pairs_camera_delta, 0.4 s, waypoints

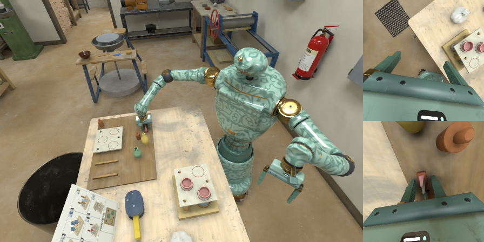R -268 58 1431, 3 70 71, -99 14 -9, 38. L 372 277 759, -20 85 49, -78 -44 44, 110. Base. Camera 1828, -3 -70 -72

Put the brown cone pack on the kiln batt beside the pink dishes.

R: position x=+0 y=+6 z=+6 rotation rx=-0.1 ry=-0.1 rz=+0.1 | L: position x=+0 y=+0 z=+0 | base forward=+0 left=+0 turn_left=+0.0
